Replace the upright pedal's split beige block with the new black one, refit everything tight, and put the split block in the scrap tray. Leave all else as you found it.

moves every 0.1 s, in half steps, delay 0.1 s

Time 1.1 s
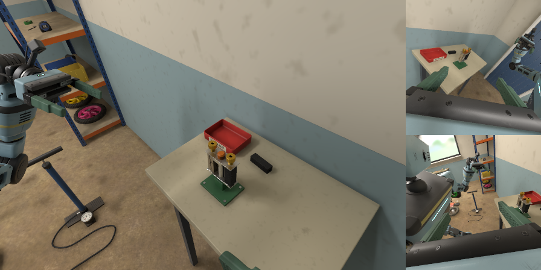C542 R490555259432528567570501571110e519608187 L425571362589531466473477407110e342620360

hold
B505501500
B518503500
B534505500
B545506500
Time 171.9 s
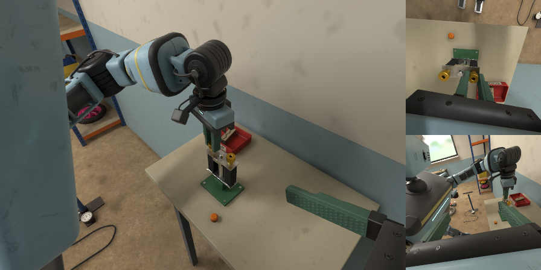C542 R509555276432528567570501571110e538607203 L500601349499600499477501597020e433563384

L500502500502602499500
L500502500502564499500
L500502500500522500500
L500502500500504500500
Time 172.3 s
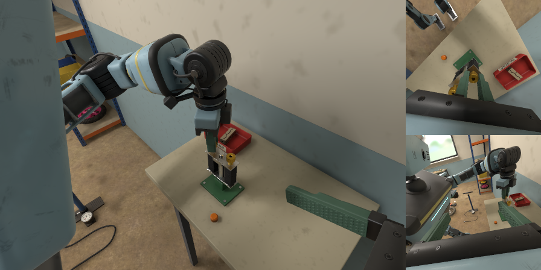C542 R509555276432528567570501571110e538608203 L500601349500600499526501597020e433565384

hold
L500502500500492500510e498492501
L500502500500452500500e499490498
L500500500500410500500
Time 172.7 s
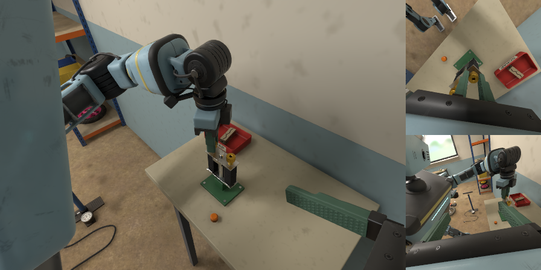C542 R509555276432528567570501571110e538608203 L500602349500600499520501598030e433564384

L500500500500394500500
Re502500499 L500500500500390500500e497486499
L500498500500390500500
L500498500500392500500
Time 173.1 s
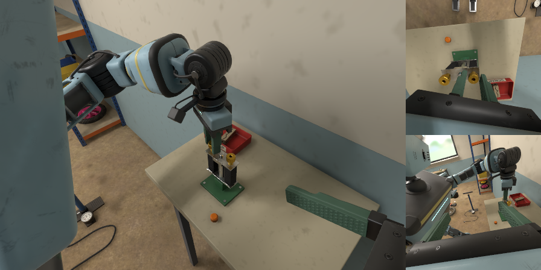C542 R509555276432528567570501571110e538608203 L500602349499600500444500583030e433561384

L500500500500390500500
L500500500500388500500e497490499
L500500500499390498500
L500500500499390498500
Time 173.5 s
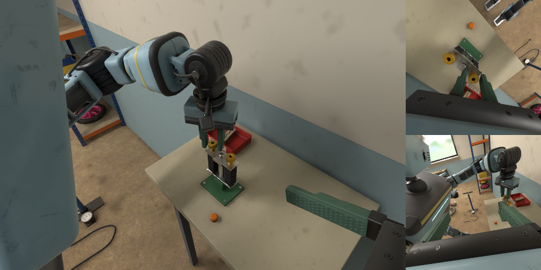C542 R509555276432528567570501571110e538607203 L500601349499600500401499513030e432560384

L500500500500390500500e496484498
L500500500500390500500
L500500500500392500500
L500498500500390500500
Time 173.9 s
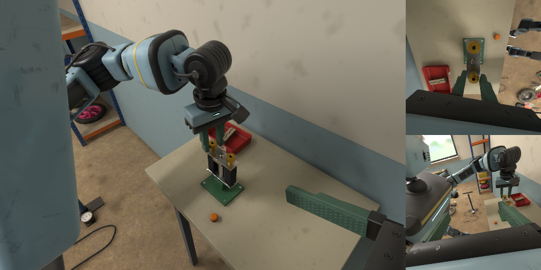C542 R509555276432528567570501571110e538608203 L500602349499600500431499428030e431557383

L500500500500390500500e496484498
L500500500500390500500
L502498499499390498500
L500500500500390500500
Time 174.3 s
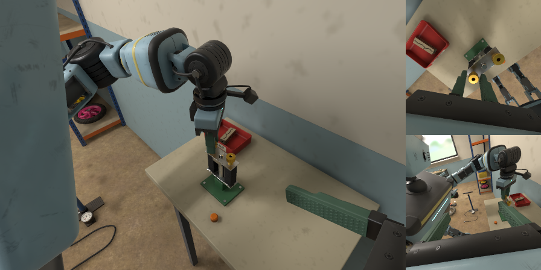C542 R509555276432528567570501571110e538608203 L500601349499600499497499400030e431554383

L500500500500390500500e493482497
L500500500500390500500
L499500498500390500500
L502500499500390500500
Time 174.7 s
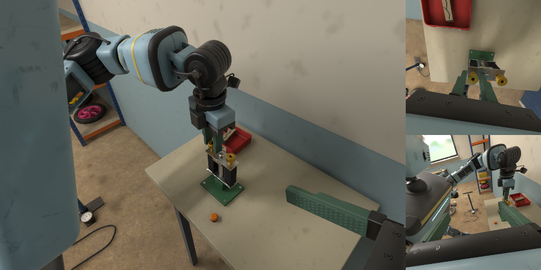C542 R509555276432528567570501571110e538608203 L500601349499600499572500430030e430551382

L500500500500390500500e497482495
L500500500500390500500
L500500500500390500500
L500500500500394500500
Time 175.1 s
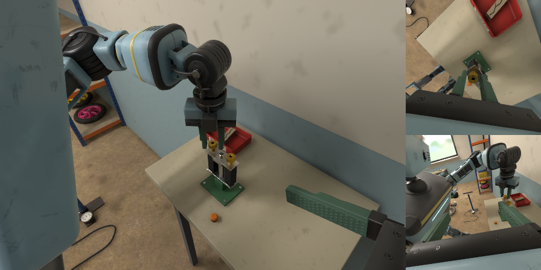C542 R509555276432528567570501571110e538608203 L500602349499600500600501506030e430547381

L500498500500422500500e498484494
L500500500500460500470
L500500500500494500500
L500500500500524500500
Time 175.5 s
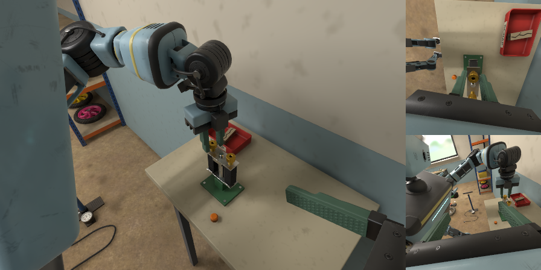C542 R509555276432528567570501571110e538608203 L500601349499600500586501552022e429545380

L500500500500562500500
L500500500500594500500
L501500502500608500500e499512506
L501500502500610500500
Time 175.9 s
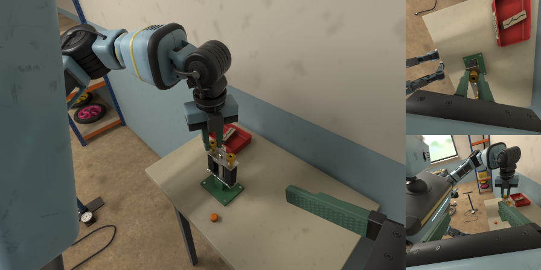C542 R509555276432528567570501571110e538608203 L500601349499600500600501501020e430548381

L501500502500610500500
L501500502500610500500
L501500502500610500500
L503502501500610500500
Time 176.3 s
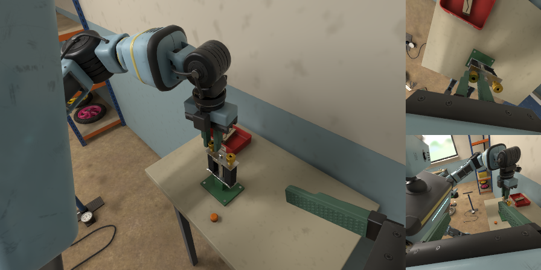C542 R509555276432528567570501571110e538608203 L500601349499600499560500420020e430552382

L503502501500610500500e501508502
L503502501502612499500
L503502501502610499500
L503502501502610499500
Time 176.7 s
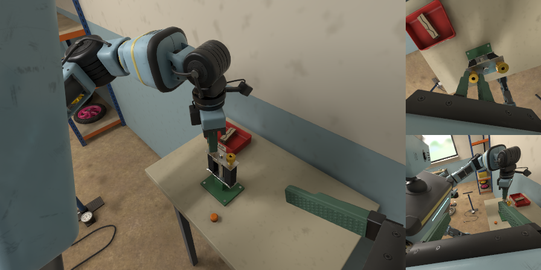C542 R509555276432529567570501571110e538608203 L500601349499600499491499400020e431555383

L502502499502610499500
L502502499502610499500
L502502499500612500500e503508501
L502502499500612500500
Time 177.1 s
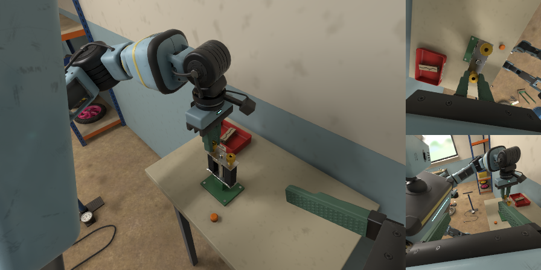C542 R509555276432528567570501571110e538608203 L500601349499600499420499440020e431558383

L502502499502612499500
L501502497502610499500
L501502497500610500500
L501502497501610502500e506508498
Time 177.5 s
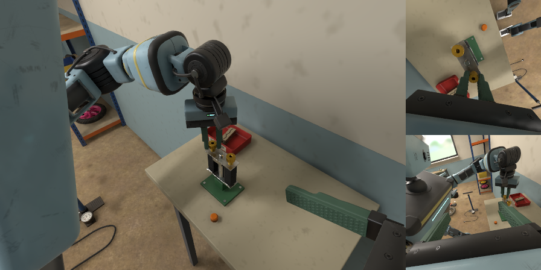C542 R509555276432528567570501571110e538608203 L500601349500600499402500519020e432561384

L501502497501612502500
L499502498500612500500
L499502498500610500500e503508501
L499502498501610502500
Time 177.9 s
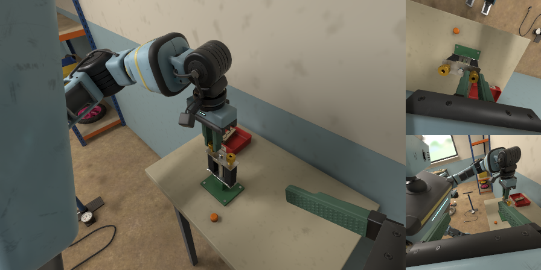C542 R509555276432528567570501571110e538607203 L500601349500600499458501591020e433563384

L499502498501610502500
L499502498501602502500
L497502499500564500500
L498502501500524500500
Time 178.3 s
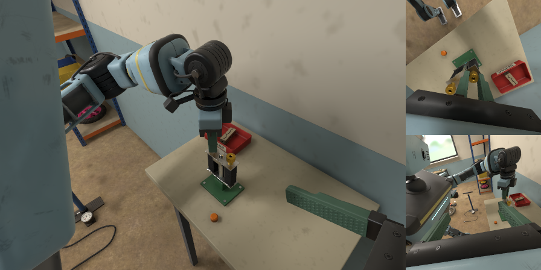C542 R509555276432528567570501571110e538607203 L500602349500600499522501597020e433565384

hold
hold
L498502501500456500510e498490501
L498502501500412500500
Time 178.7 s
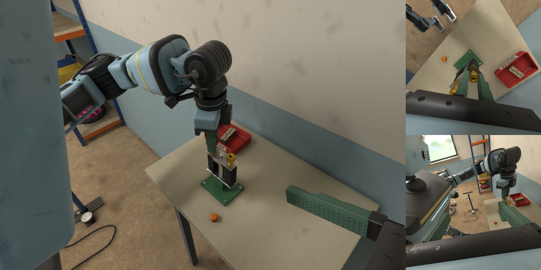C542 R509555276432528567570501571110e538607203 L500602349500600499523501597020e433564384

L498502501500398500500
L500500500500398500500
Re502500499 L502500499500398500500e499486498
L501498497500400500500
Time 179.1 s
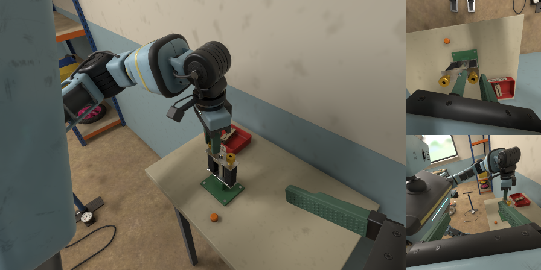C542 R509555276432528567570501571110e538607203 L500602349499600499441500581030e433562384

L499498498500398500500
L500498500500398500500
L501500502500396500500
L500500500499398498500e497488499
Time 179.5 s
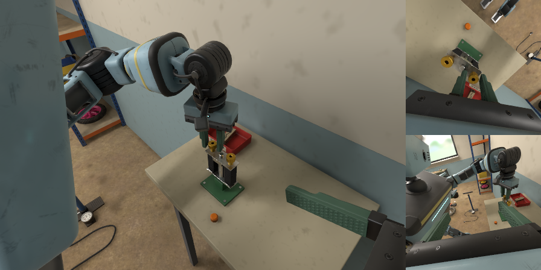C542 R509555276432528567570501571110e538607203 L500602349499600500401499516030e432560383

Re500502507 L500500500499400498500
L500500500500400500500e496484498
L500502500500398500500
L502498499499396498500
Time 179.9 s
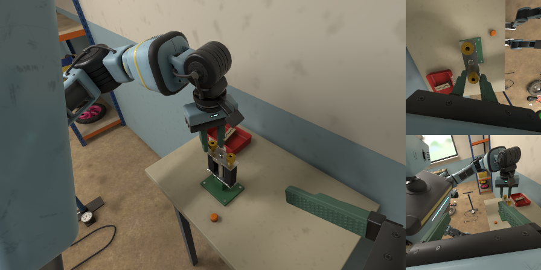C542 R509555276432529567570501571110e538608203 L500602349499600500413499451030e432557383

L500500500500398500500
L498500501500398500500
L500500500500398500500e496484498
L500500500500398500500
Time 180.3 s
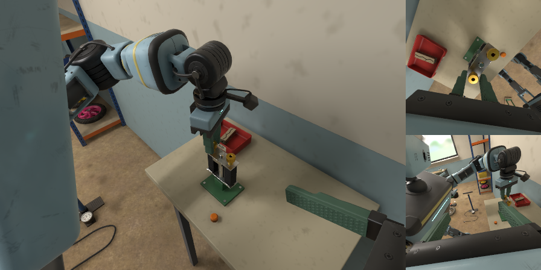C542 R509555276432528567570501571110e538608203 L500602349499600500473499404030e431555383

L500498500500398500500
L500500500500398500500
L500500500499398498500e493482497
L500500500499398498500
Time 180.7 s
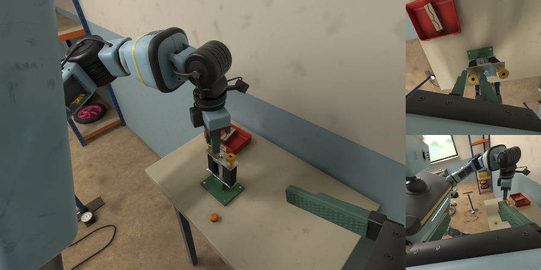C542 R509555276432528567570501571110e538608203 L500602349500600499556500417030e430552382

L500500500500398500500
L502500499500404500500
L500500500500430500500
L500498500500460500470
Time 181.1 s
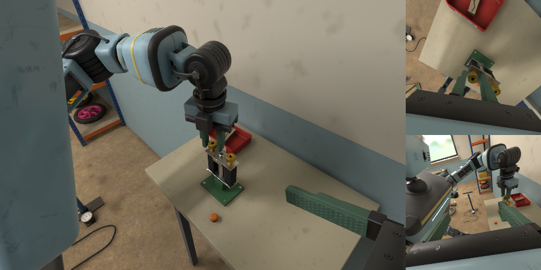C542 R509555276432528567570501571110e538608203 L500602349500600500594500466030e430550382

L500500500500492500500
L500500500500522500500
L502502499500562500500
L502502499500592500500e502512503
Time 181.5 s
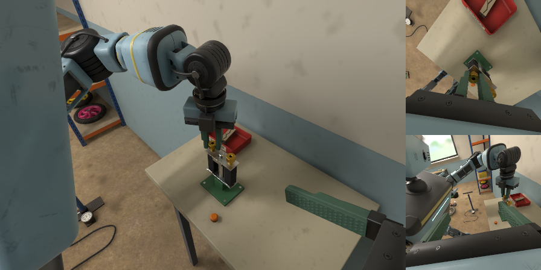C542 R509555276432529567570501571110e538608203 L500602349500600500593500463020e430551382

L500502500500604500500
L500502500500608500500
L502502499501608502500
L502502499501606502500e504506500
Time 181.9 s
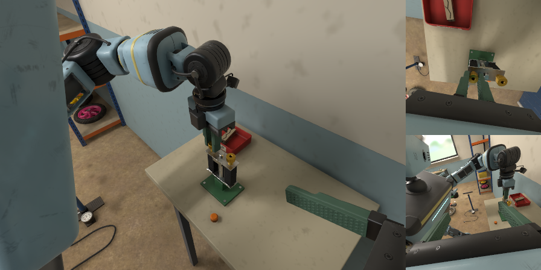C542 R509555276432528567570501571110e538608203 L500602349499600499531500405020e431554383

L502502499500608500500
L502502499500608500500
L500502500500606500500
L500502500500606500500
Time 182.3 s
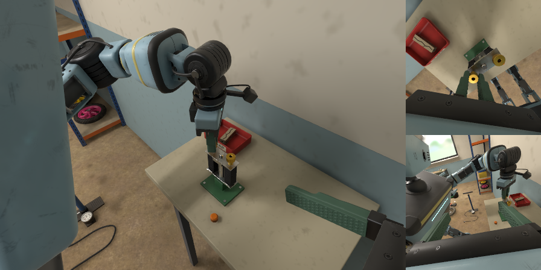C542 R509555276432528567570501571110e538608203 L500602349499600499461499408020e431556383

L502502499502606499500
L502502499502606499500e503508501
L502502499500606500500
L500502500500608500500
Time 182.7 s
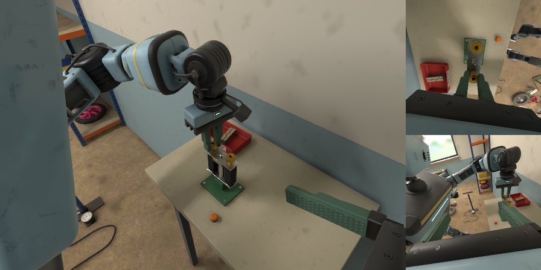C542 R509555276432529567570501571110e538608203 L500602349499600499407499464020e432559383

L500502500500606500500
L500502500500608500500e504508500
L500502500502610499500
L500502500502602499500
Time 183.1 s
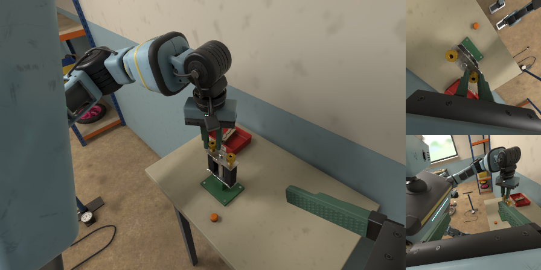C542 R509555276432528567570501571110e538608203 L500602349499600499409500541020e432561384

L500502500501564502500
L500502500501524502500
L500502500500506500500
hold
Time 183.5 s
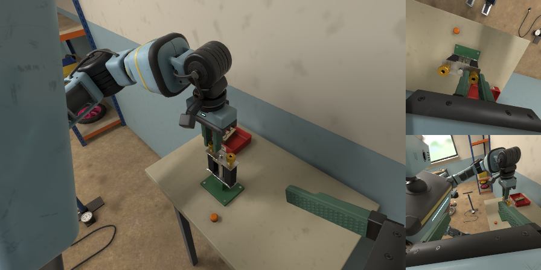C542 R509555276432528567570501571110e538608203 L500602349499600500431500573021e433562384

L500502500500500500513
hold
hold
hold
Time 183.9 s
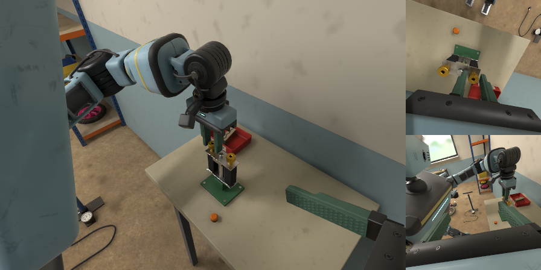C542 R509555276432528567570501571110e538608203 L500602349499600500431500573034e433562384

L500498500
L500488500
L501474497500500500504
L500464486500498500500e506476491
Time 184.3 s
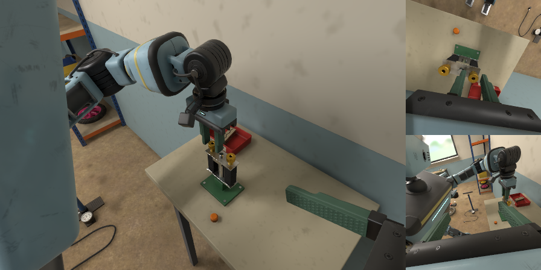C542 R509555276432528567570501571110e538608203 L500598348499600500431500573038e433561383

L498464471500494500500e506462487
L497486447499486498500e511464484
L496516427499482498500e518484484
L497546428500480500500e525502484
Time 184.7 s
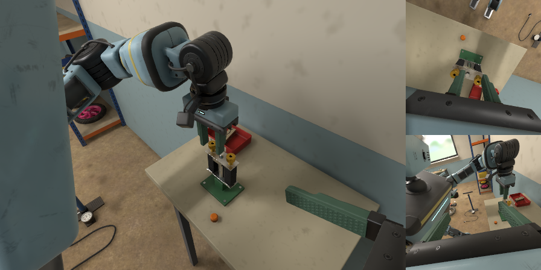C542 R509555276432528567570501571110e538608203 L499598336500600500424500565038e435555380

L496572438500478500500
L497584447500478500500
L498586452499480498500
L499584458499482498500
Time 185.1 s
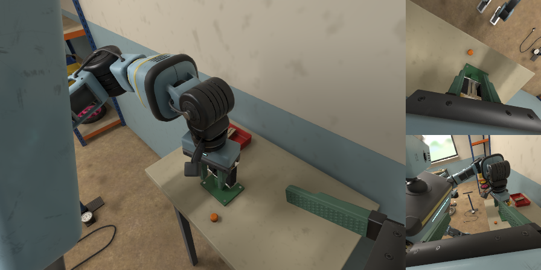C542 R509555276432529567570501571110e538608204 L499616324500600500414500552038e441561378

L499574465500484500500e520546494
L498552475500488500500e514538496
L498530485500494500500e506520498
L500514493e503504498
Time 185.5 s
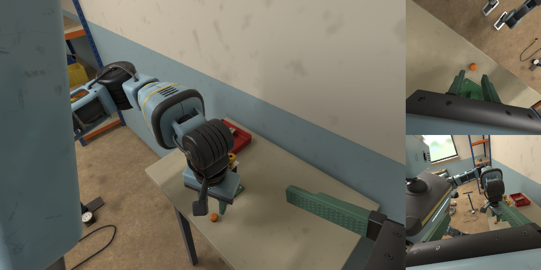C542 R509555276432528567570501571110e538608203 L498625320501600500411500545038e445568376

L499510498498498501500
hold
hold
hold
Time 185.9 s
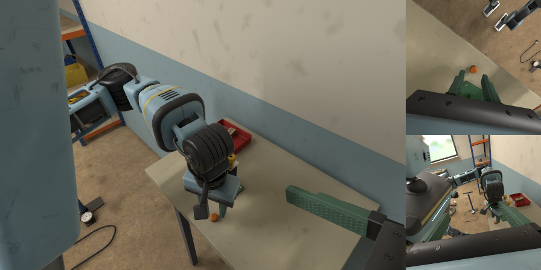C542 R509555276432528567570501571110e538608203 L498627319500600499410500544038e445569376

L500514500
L500528500
L500534500
L500532500
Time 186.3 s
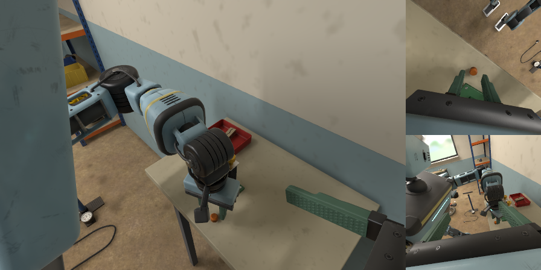C542 R509555276432528567570501571110e538608203 L498631319500600499410500544038e445571376

L500528500
L500522500502500499462
L503514501
L500506500
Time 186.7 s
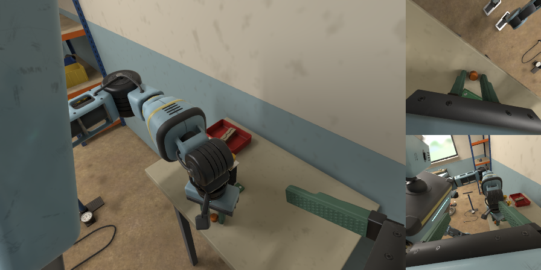C542 R509555276432528567570501571110e538608203 L498636319500600500410500544020e446574376

L500502500
hold
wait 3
L500488500
L500474500
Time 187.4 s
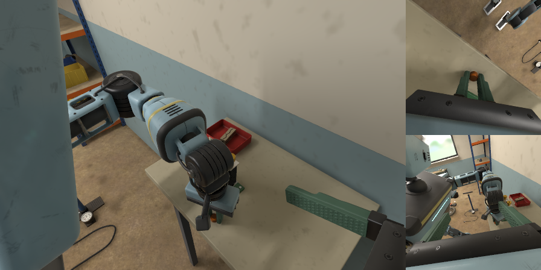C542 R509555276432528567570501571110e538608203 L498635319500600500410500545019e446573376

L501458502498498501500
L500446504498494501500
L502436511500478500500
L502430515500462500500e491456501
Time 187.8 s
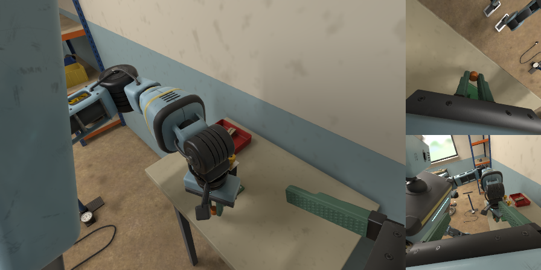C542 R509555276432528567570501571110e538608203 L499624321500600500407500537019e444568377

Re500498500 L505418518500452500500e488448500
L507408522500446500500e489450498
L507408526498444501500e485448498
L507412529498446501500e483454499
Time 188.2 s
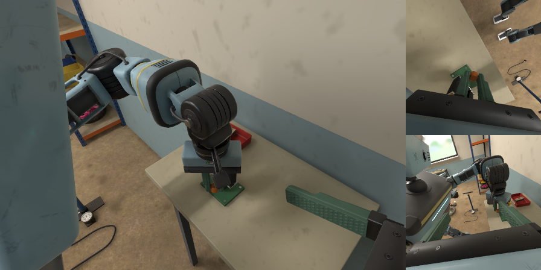C542 R509555276432528567570501571110e538608203 L500605326500600499400500498019e442557376

L508422535500448500500e485462498
L510436546500446500500e485464498
L515460561500446500500
L518488569500448500500
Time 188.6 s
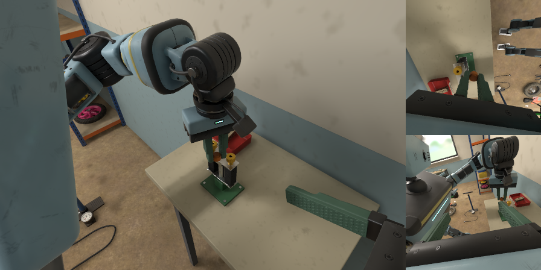C542 R509555276432528567570501571110e538608203 L503591336500600499409499458019e438549377

L516518554500454500500
L509536530500462500500
L504534510500480500500
L501522502500494500500
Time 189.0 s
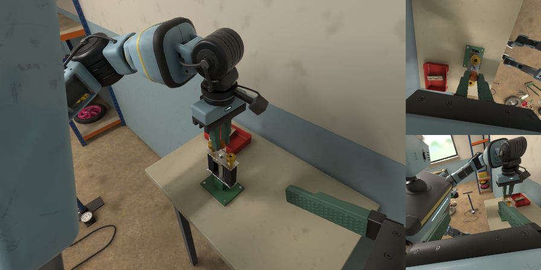C542 R509555276432528567570501571110e538608203 L505597344499600499424499435019e436552379

L500514500
L500512500
hold
L500502500
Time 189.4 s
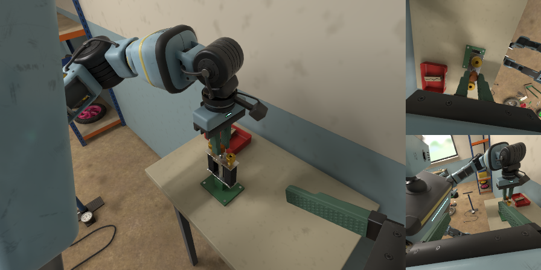C542 R509555276432528567570501571110e538608203 L505599344499600499424499435019e436553379

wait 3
L500508500
L502516499
L502516499
L500514500
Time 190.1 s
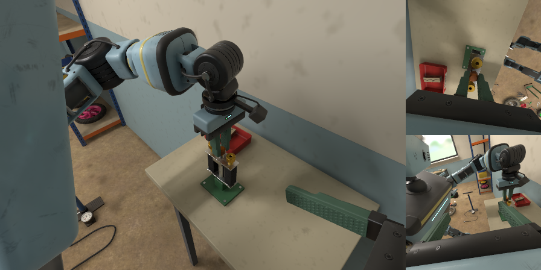C542 R509555276432528567570501571110e538608203 L505602343500600499424499435019e437555379

L500512500
L500512500
hold
hold
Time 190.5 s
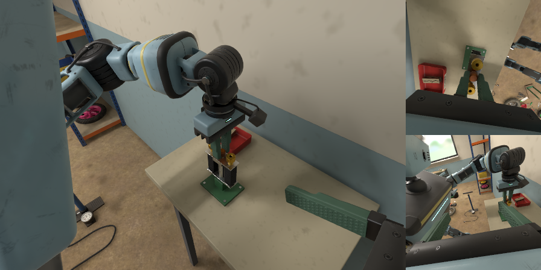C542 R509555276432528567570501571110e538608203 L505602343500600499424499435019e437555379

L500500500
L499486498
L499488498
L500496500
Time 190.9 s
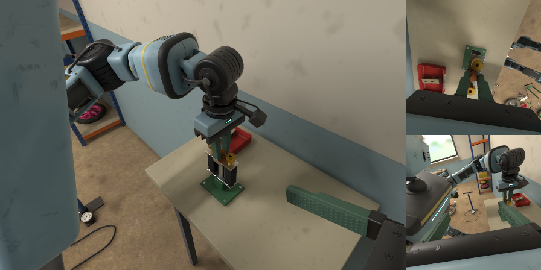C542 R509555276432528567570501571110e538608203 L505602343500600499424499435019e437555379

L499502503
L498504501
L500506500
L500506500
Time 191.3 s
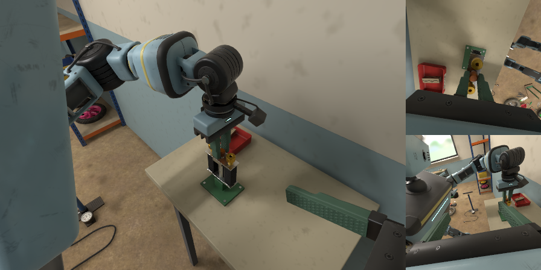C542 R509555276432528567570501571110e538608203 L505602344500600499424499435019e436555380

L500506500
hold
hold
L500502500
L500504500
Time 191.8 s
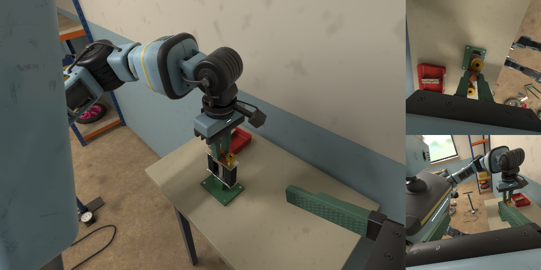C542 R509555276432528567570501571110e538608203 L505603344500600499424499435019e436556380

L500504500
hold
hold
hold
L500504500
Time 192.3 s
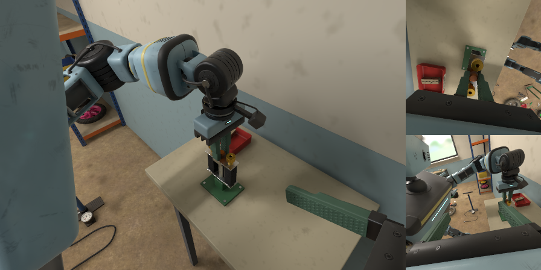C542 R509555276432528567570501571110e538608203 L505604344500600499424499435019e436556380

L500510500
L500512500
L500516500
L500522500
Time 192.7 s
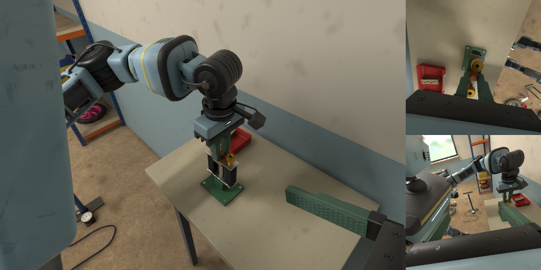C542 R509555276432528567570501571110e538608203 L505604343500600499424500435019e436556380

L500524500
L500526500
L500524500
L498516501
